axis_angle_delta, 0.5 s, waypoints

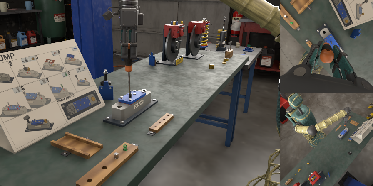R 714 242 251, 0 0 -100, 48 -88 0, 31. Camera 326 1094 453, 35 -87 -36, -93 -38 0

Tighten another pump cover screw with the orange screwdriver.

position: -0.3 0.1 0.0; rotation: 0.00 0.00 1.00 60.4; gripper: 2.3
